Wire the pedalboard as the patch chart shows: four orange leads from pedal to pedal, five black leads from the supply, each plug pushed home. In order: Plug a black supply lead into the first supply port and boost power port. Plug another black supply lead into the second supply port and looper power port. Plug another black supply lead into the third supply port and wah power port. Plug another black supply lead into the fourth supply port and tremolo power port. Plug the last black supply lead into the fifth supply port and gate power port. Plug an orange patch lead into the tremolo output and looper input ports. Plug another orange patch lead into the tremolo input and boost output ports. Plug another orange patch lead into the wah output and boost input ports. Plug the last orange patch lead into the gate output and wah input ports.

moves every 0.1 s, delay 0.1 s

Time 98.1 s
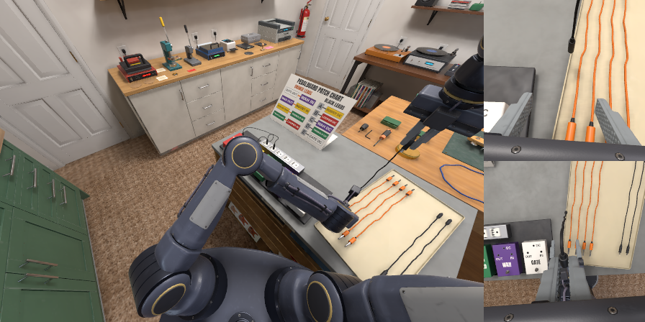C550 R605570322511599509564500423010e581534244 L598651318556571543560500420075e499574318

hold
hold
hold
hold
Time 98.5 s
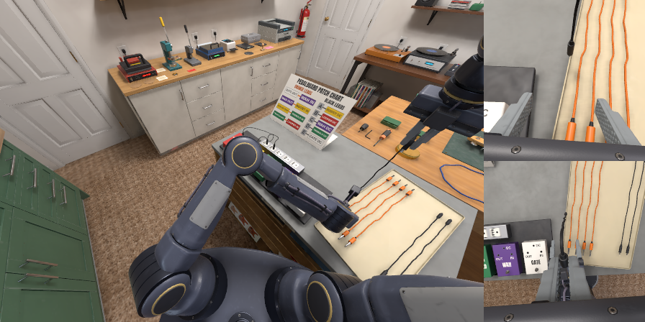C550 R605570322511599509564500423010e581534244 L598651318556571543560500420075e499574318

hold
hold
hold
hold
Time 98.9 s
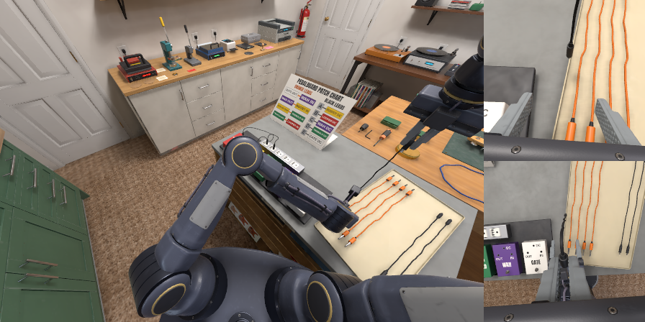C550 R605570322511599509564500423010e581534244 L598651318556571543560500420075e499574318

hold
hold
hold
hold
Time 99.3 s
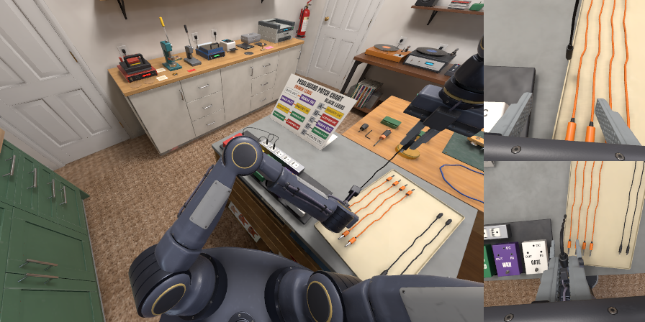C550 R605570322511599509564500423010e581534244 L598651318556571543560500420075e499574318

hold
hold
hold
hold
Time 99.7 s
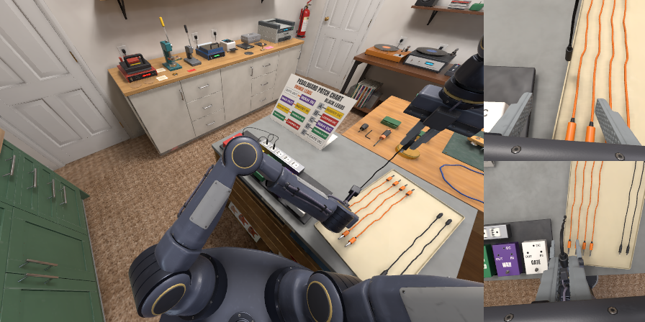C550 R605570322511599509564500423010e581534244 L598651318556571543560500420075e499574318

hold
hold
hold
hold
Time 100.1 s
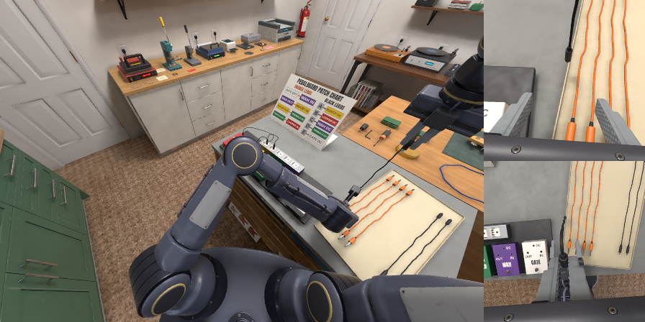C550 R605570322511599509564500423010e581534244 L598651318556571543560500420075e499574318

L504502503501500500465
L510504507501500499500
L517507512501500498500
L523509516501500497500
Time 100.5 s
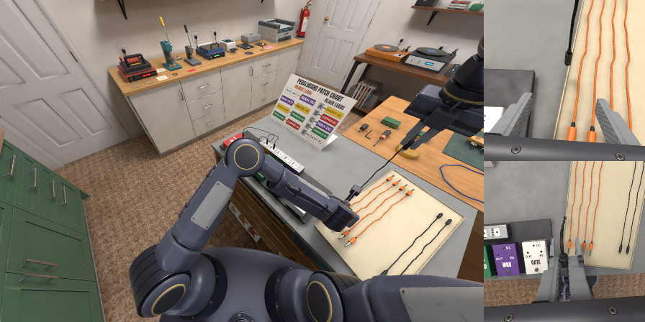C550 R605570322511599509564500423010e581534244 L601652320557570543560500420075e502577317

L527508519501500497500
L526504519501500498500
L520501515
L513499510
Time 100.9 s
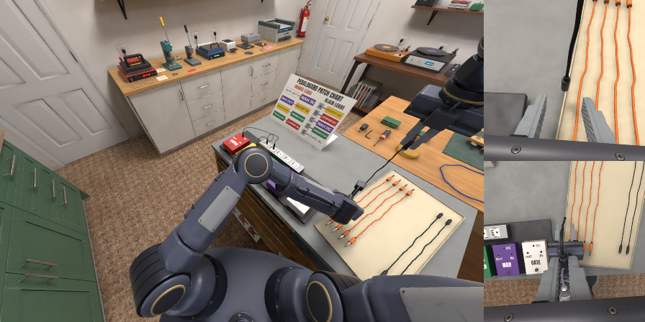C550 R605570322511599509564500423010e581534244 L612655328559568544561500420040e508585316

L506498504
L502498501
hold
L499499499500500500460
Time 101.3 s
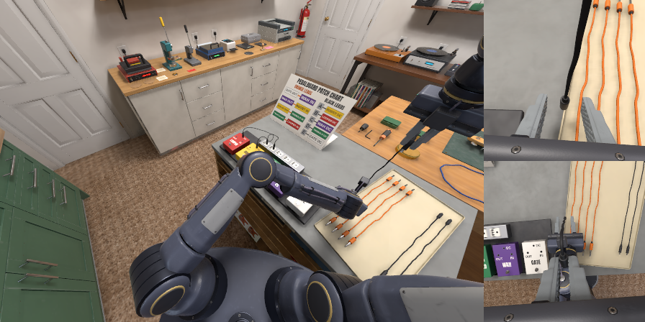C550 R605570322511599509564500423010e581534244 L615655330559568544561500420040e509586316

hold
hold
hold
hold
hold
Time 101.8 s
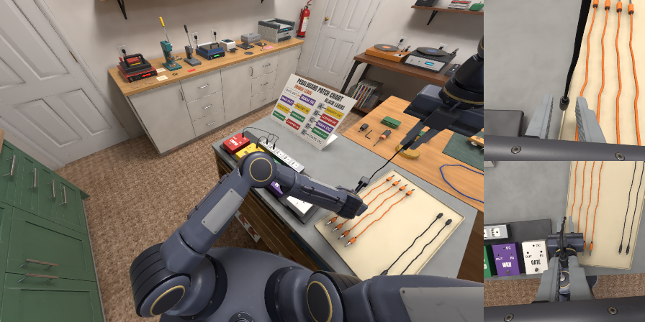C550 R605570322511599509564500423010e581534244 L615655330559568544561500420012e509586316

hold
hold
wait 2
R497501502 L493494496
R496503505501501499500 L486487492
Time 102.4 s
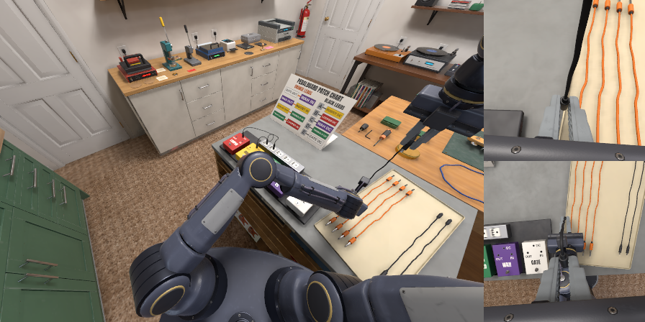C550 R605570323511599509564500423010e581533244 L614655330559568544561500420009e508585316

R496504506502501498500 L476478488e481479506
R496504505502501497500 L468471485
R494507508503501497500 L461467488
R493510512503501496500 L456468493
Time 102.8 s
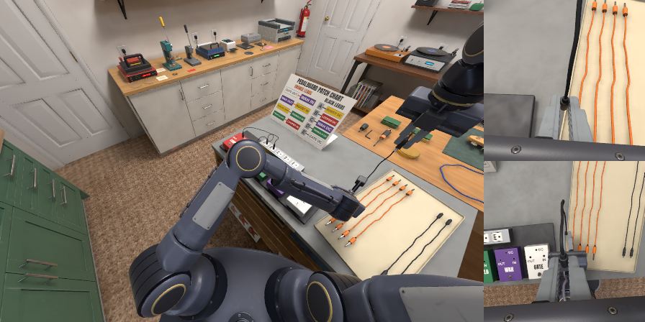C550 R603572326515598512563500422010e581534244 L603644325559567544560499420009e498573318

R493513514503502495500 L452474505500500501500
R492513515504502495500 L450480516499500502500e452479512
R492515515504502495500 L450486525
R492516514504501496500 L452489529499500502500
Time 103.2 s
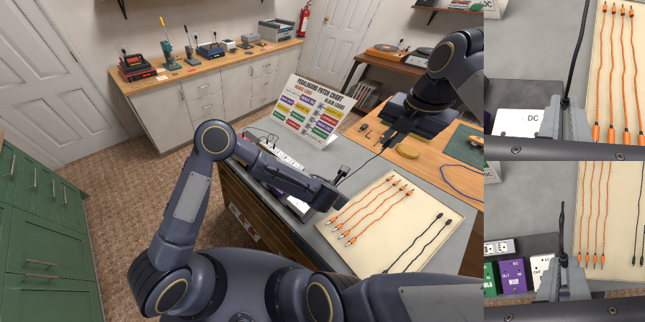C550 R601578333522596516561499421010e581533246 L583635330558569544560500420009e479563322

R493517514504501496500 L453491531499500502500
R493517513504502496500 L454491530499500502500
R493517512503502496500 L454491530
R494516511503501496500 L455493531499499501500e455496500
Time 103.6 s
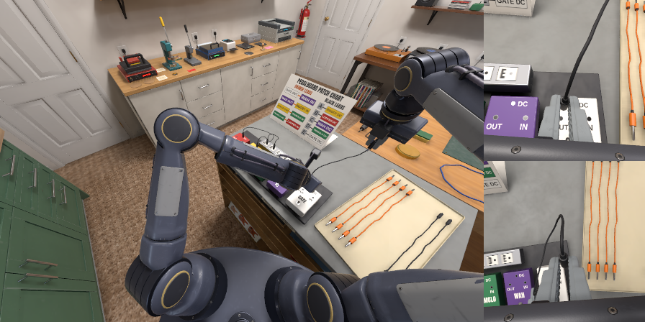C550 R599586339528594520559499419010e581534249 L564631343557571543560500420009e459558323

R494515510503501496500 L464503533498499502500
R495515509503502497500 L477515533
R496512507502501498500 L495527528
R498509505502501498500 L509532522
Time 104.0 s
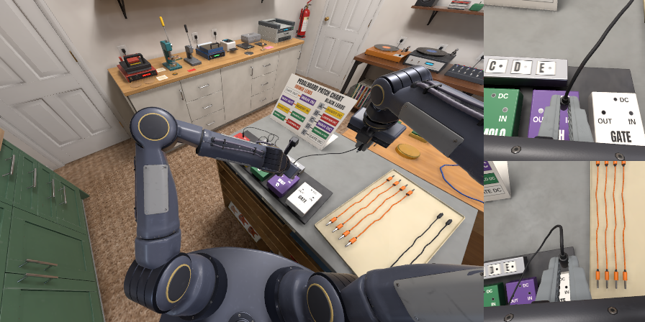C550 R597592343532592522557500418010e581534251 L554637357555573542561500421009e451562327

R498506503 L514528513
R498505502501500499500 L511519507
R497503501 L505509503
L501502501
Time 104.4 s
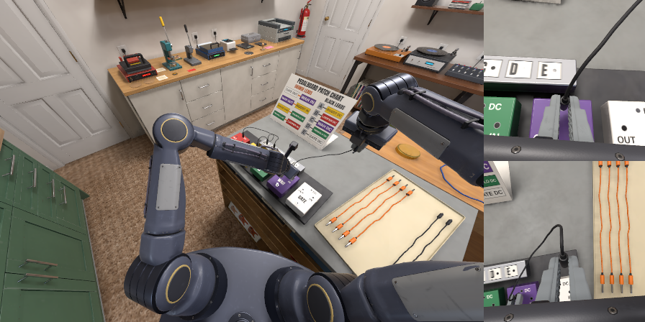C550 R596595344534591523557500418010e581534252 L559646361555572542561500421009e456568331

hold
hold
L500503498
L500506498
L500506499
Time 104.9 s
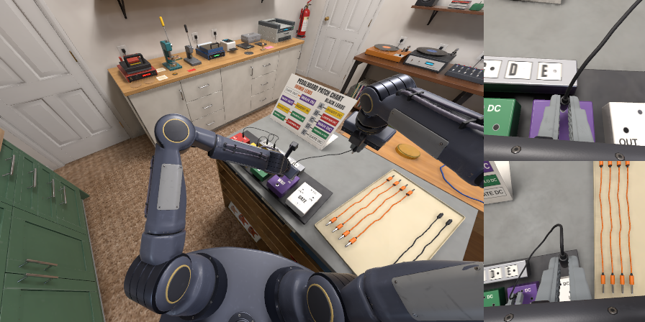C550 R596595344534591524557500418010e581534253 L559647361555572542561500421009e457569331

L499505499
L499505499
L499506499
L499510498
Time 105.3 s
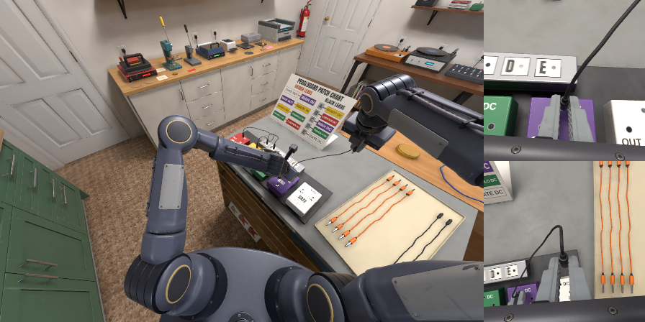C550 R596595344534591524557500418010e581534252 L559649361555572542561500421009e457570332

L499513498
L499512498
L499509498
R500499499 L499502498
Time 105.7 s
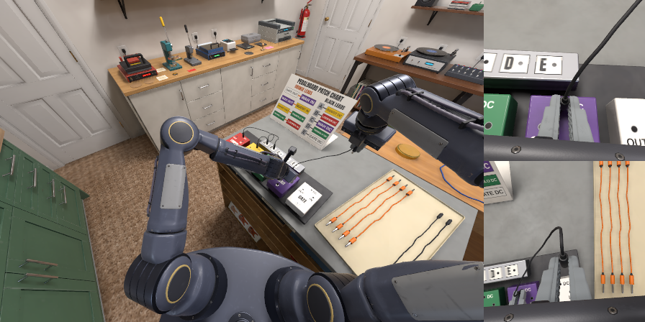C550 R596595345534591524557500418010e581534253 L559652361556571543561500421010e458572333

L499499498
L499498498
hold
hold
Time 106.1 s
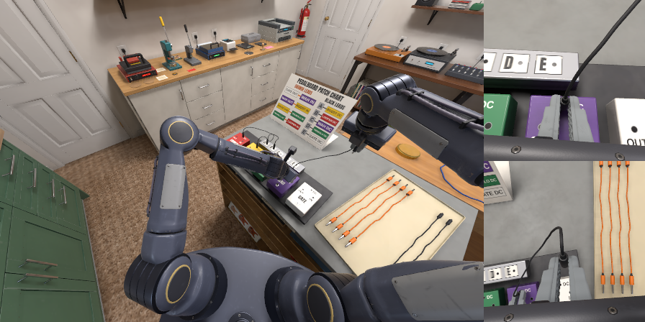C550 R596595344534591524557500418010e581534252 L559651361555572542561500421009e458571332

L499498498500501500513
hold
hold
hold
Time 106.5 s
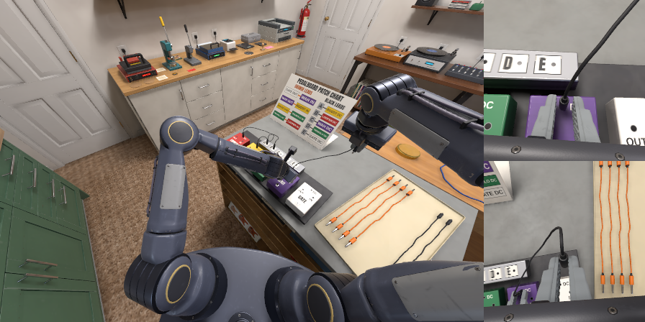C550 R596595344534591524557500418010e581534252 L559651361555572542560500420022e458571332

hold
hold
R494502506501498499500 L495493496
R489506514502496498500 L489487492e489491496
R480512526504493496500 L483478487e482484491
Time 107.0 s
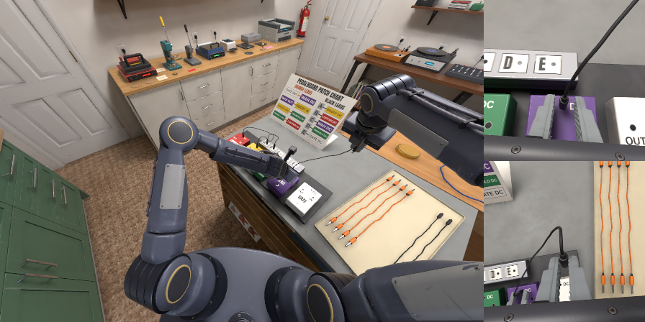C550 R595596346534591525559500419010e581534255 L558649360555572542560500420022e455569331

R474516536506490495500 L479472484e478478485
R470518541507488495500e499506531 L476464483e474472479
R468519544507486495500 L472459486500499500500e469470474
R468519545508486495500 L464465497500498500500e465476475
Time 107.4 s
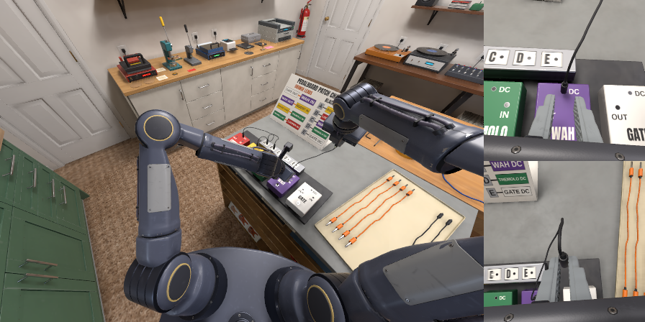C550 R585603362536586537570502428010e580536267 L549637354555572542560500420022e444558323

R468518545508487494500 L458477511500497500500e463485478
R467519545508487494500 L454487523500496500500e464493482
R467520545508487495500 L453495530500495500500e467499486
R468520544508486495500 L454498532500495500500e469502489
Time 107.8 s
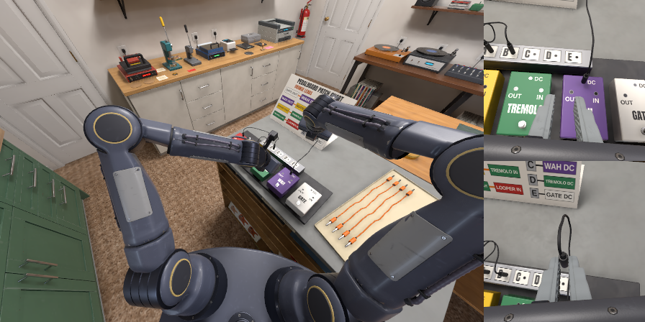C550 R572611381534579552582502443010e576540282 L532628360553572545564500423022e430554315

R468521541507487495500 L454499532501495499500e471504491
R469527528506490496500 L454499531501495499500e472506492
R471533512504493497500 L455498531501495500500e474508493
R477537497503496498500 L455498531501495500500e475511494
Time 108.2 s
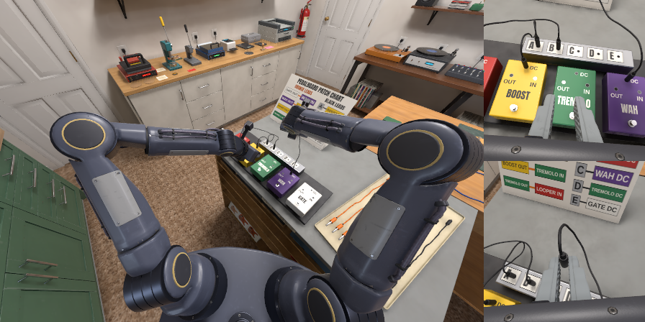C550 R559623395529572563590500457010e569546294 L512628374550571549570500428022e418556311

R483538490 L455498531500494500500e476514496
R489538490 L456498531500495500500
R494537493 L460498528501495500500
R498531496 L470499521
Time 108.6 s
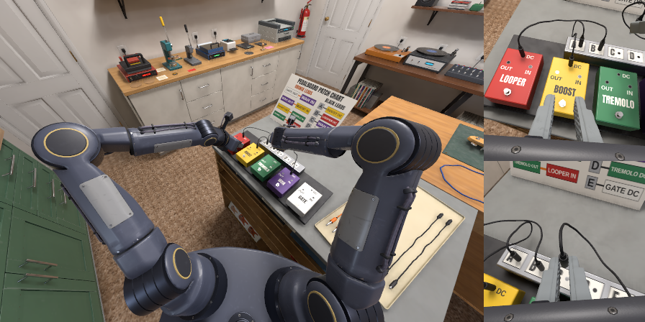C550 R552638393529570565591500460010e563549301 L494627388547571553575500434022e408562309

R501523498 L481499513500498500500
R501512499 L490499507500498500500
hold
R501499498
